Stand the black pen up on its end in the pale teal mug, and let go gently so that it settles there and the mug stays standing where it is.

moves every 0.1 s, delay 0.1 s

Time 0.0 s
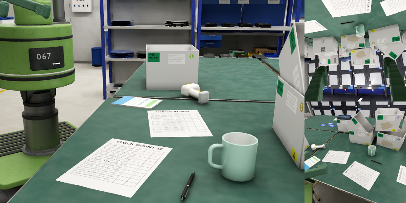C515 R412501498586531458542504590140e352386566

hold
R500503500
R500509500e500509500
R500517500e500518501
R500523500e499523499
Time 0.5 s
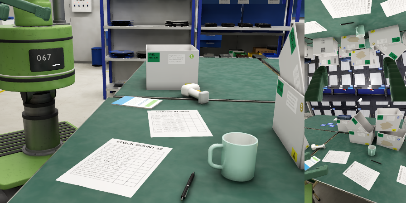C515 R412506498586531459542504591140e352390565

R500525500e499523496
R500523500e499522497
R500520500e500520500
R500517500e501518503
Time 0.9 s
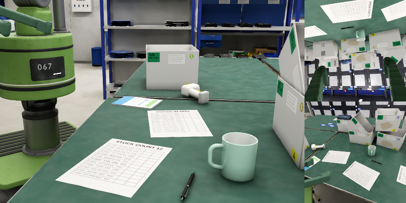C515 R412516498586531459542504591140e352400564

R500513500e503515507
hold
hold
hold
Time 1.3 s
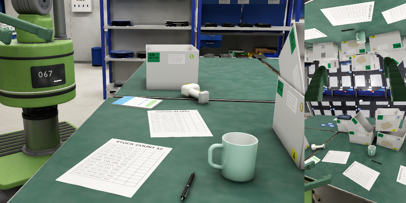C515 R412519498586531458542504590140e352403566

hold
hold
R505502497499498500460
R512504493499495501460
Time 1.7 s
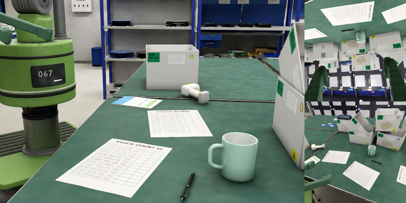C515 R412519498586531459541505591140e352404565

R523508488497489504460
R532511485494484507500
R535513484493481510460
R535512484491479513460
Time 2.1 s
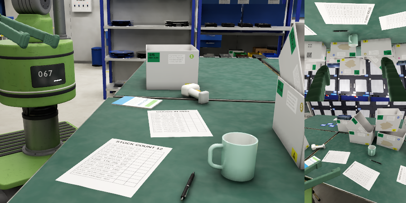C515 R425524492590537477518515597121e359409556

R533511485489479514460
R531512485489480515460
R531513485489481515460
R532513485488481515460
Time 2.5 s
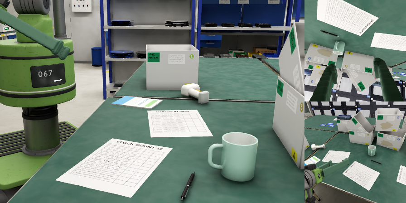C515 R440529486584555499481531593085e371412551

R533513484486481516460
R534513484486482516460
R535514484486483515464
R535515482485483514500
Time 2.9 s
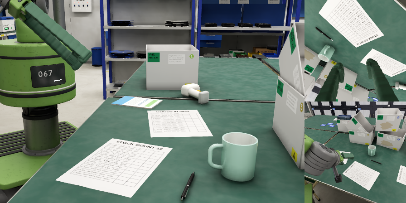C515 R455536479567574508447540575049e385416548

R535516482484484514500
R536516482483485514500
R537517481483485514500
R537518480483485513500
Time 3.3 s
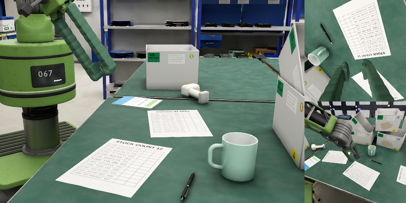C515 R471543471547588503422540548031e401423546

R537519480482486513500
R537519480482486512500
R538519480481486511500
R536521480481486511500
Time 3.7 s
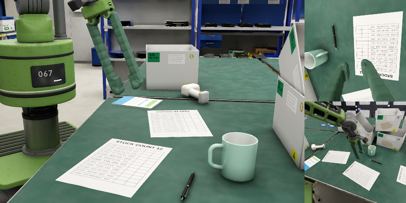C515 R488551462531594487407533517031e417432546

R535522480481486510500
R535523479481486510500
R534525479480485510500
R532526479480484509500
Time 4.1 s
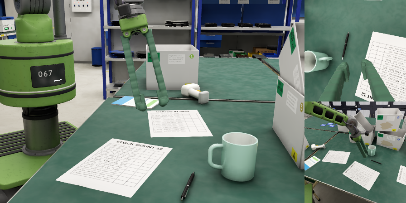C515 R504561453521592467402518488031e431444548

R530527479481484508500
R527530479482485507500
R523532481486488505500
R517531483490492502500
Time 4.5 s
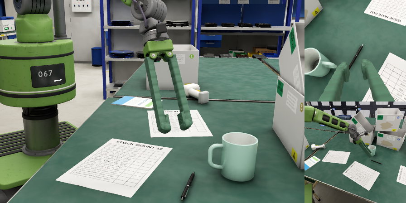C515 R518574445521584450407502463031e440460548

R509524486494496500500
R503516492
R500507496
hold
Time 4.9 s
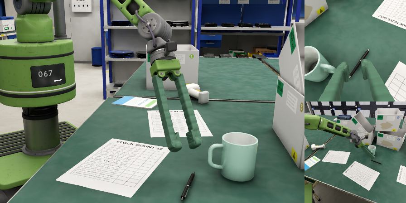C515 R521581441523581446408500460031e442469546

hold
hold
hold
hold
R501506498
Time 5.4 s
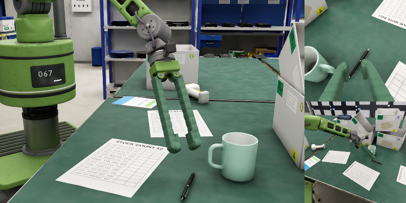C515 R520581441523581446408500460031e442468546

R504512495
R507519491499501500500
R508522490498501499500
R507525491498501499500
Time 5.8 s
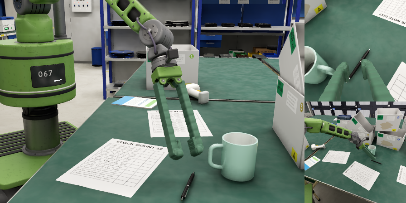C515 R523587438523581446408500461031e443480545

R507524491
R505520494
R503516496
R502510498
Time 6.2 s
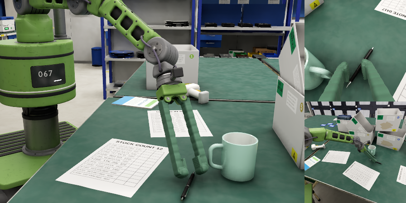C515 R525597435523580445408500462031e444495545

R501507499
hold
R500504499
hold
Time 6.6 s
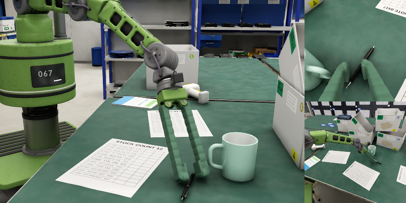C515 R525598435523580445408500461031e444496545

hold
R500504500500495500490
R501504500500490500490
R501504501500486500482
R501504500500484500500
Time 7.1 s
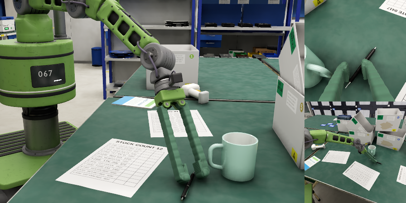C515 R526598435529580447412500452031e442492543

R500503500501484500500
R500503500501485500500
R501504500500485500500
R500504500500484500500
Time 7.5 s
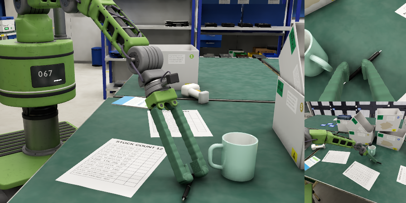C515 R526598435540580455425500433031e437490539

R501503500500484500500
R502503501501485500500
R502503502500488499500
R501503501500492499500
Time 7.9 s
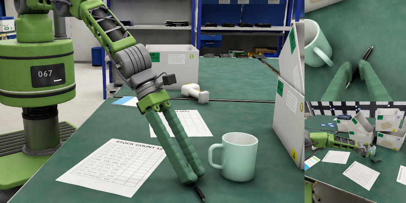C515 R526598435548580465442500419013e433494536

R501503501
hold
hold
R500503500500504500500
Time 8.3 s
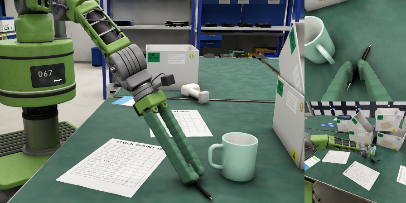C515 R526598435551580467446500416013e432496535

R500503500500509500500
R500502500501513500500
R499502500501515500500
R500502500500515501500
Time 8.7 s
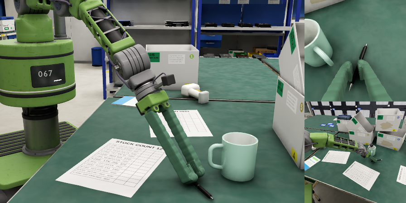C515 R526598435545580460434500425013e436491538

R499502500500515501500
R499502500500515500500
R500503499500514500500
R500503499500515500500
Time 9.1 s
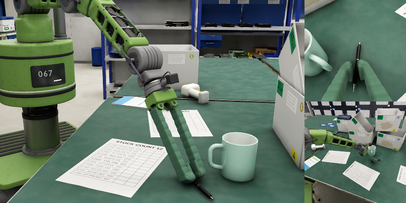C515 R525598435535580451419500441013e440490541

R500503499500515500500
R501504498500513500500
R501504498499509500495
R500504498499505500500
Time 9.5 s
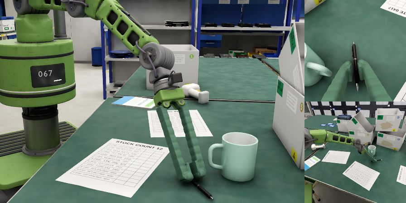C515 R525598435525580446409500458013e444495545

hold
hold
hold
hold
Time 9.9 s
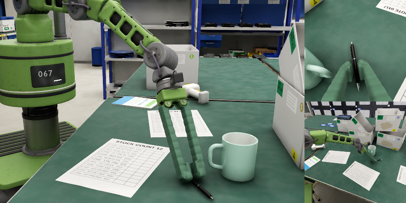C515 R525598435524580445408500461010e444496545

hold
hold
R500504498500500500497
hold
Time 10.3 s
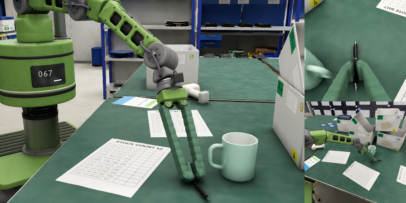C515 R525598435523580445408500461007e444496545

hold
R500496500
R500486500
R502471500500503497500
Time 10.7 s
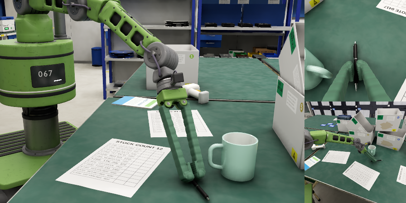C515 R525597435523580445408500461006e444493545

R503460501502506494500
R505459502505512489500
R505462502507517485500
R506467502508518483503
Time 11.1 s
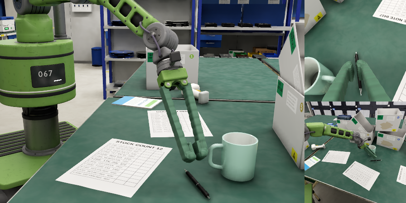C515 R527581436526580445404514474001e443477545

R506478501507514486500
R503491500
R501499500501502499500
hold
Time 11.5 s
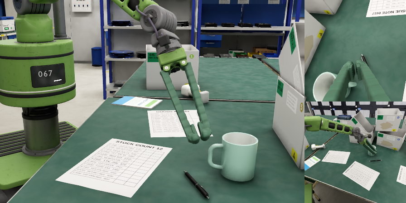C515 R529573436530579447405530492005e442473545

hold
R496505502499499501517
R492511504498497504500
R490518503496493509500
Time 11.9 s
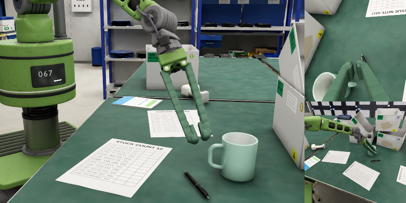C515 R528574437529579447405529491012e442472546

R490524502493488515500
R494528500492487517500
R499528497493488515500
R502529495495493509500
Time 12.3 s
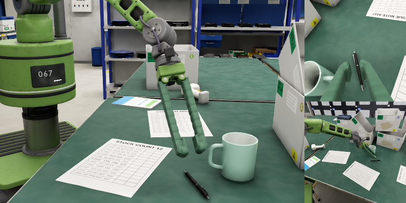C515 R524585437522579443404506472022e445482546

R503528494498498503500
R504522495
R502518497
R501512499499500500500
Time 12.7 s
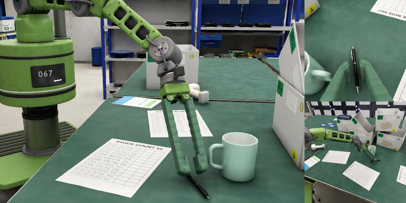C515 R526596435520579442405500468022e445497547

R501507499
R501503499
hold
hold
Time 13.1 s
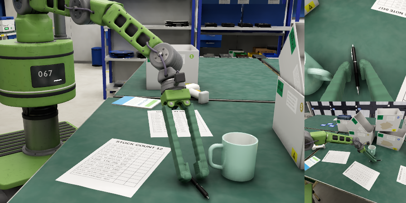C515 R526598435520578441405500468021e445499547

R500503499500500500490
R500503499500500500490
R500503499500500500490
hold
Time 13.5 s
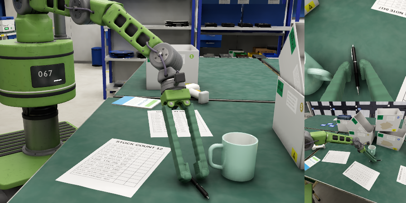C515 R526598435520579441405500468017e445499547

R499503499500500500491
hold
hold
R499503499500500500496
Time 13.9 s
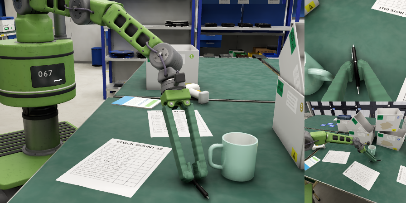C515 R526598435520579441405500468009e445499547

hold
hold
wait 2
R500497500
R500490500500501500500
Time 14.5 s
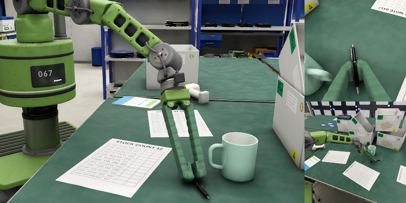C515 R526598435520579441405500468007e445498546

R501478499501503498500
R502471500502505495500
R503470500504511490500
R504471501507516485500
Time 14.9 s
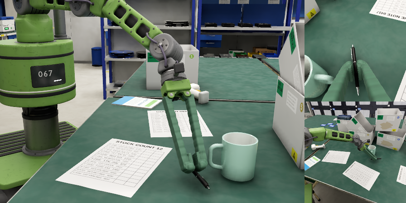C515 R526589435521579442404506474007e445488546

R506475502508519482500
R507478502509520481500
R509479503509520481500
R509479502509519481500
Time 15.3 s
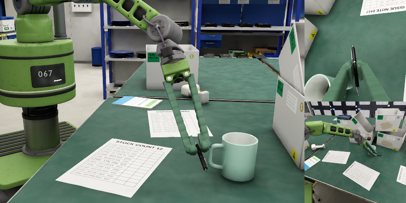C515 R529578435526580445406534506007e444479546

R510480503509519481500
R511481503509519481500
R511483504510519481500
R512482503510519481500
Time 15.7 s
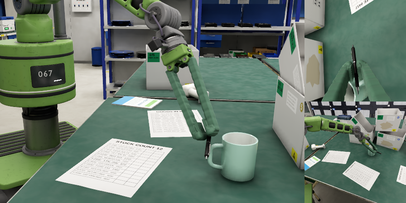C515 R534569437533579448426556538007e443473546

R512483503511519482500
R513484503511519482500
R513484503511519481500
R513485504511518481500
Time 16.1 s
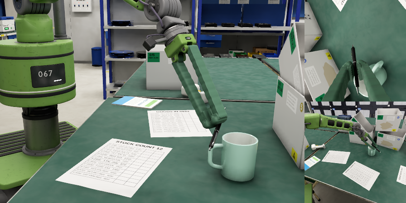C515 R539561438539577450459563566007e442470546

R513487504512518482500
R514489504513518482500
R514489504513518482500
R514489503513518482500
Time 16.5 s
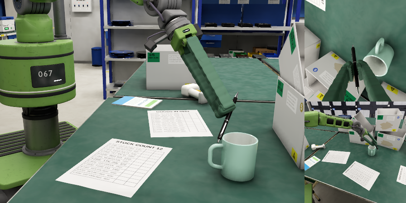C515 R545556440547575453498554584007e442468546

R514491504514518483500
R513493504514518483500
R513494504514517483500
R513494504515517483500
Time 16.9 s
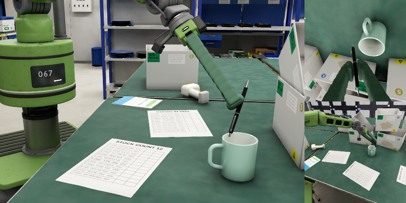C515 R551552442553572455534531589007e442469546

R513496503514515485500
R512498503511513487500
R511499503507509490500
R509500503504504494500
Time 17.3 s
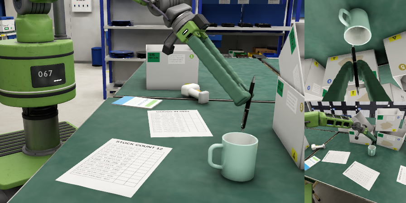C515 R556550444558569456557504582007e443470547

R505500501
R502500500
R501500500500500500500
R500500500
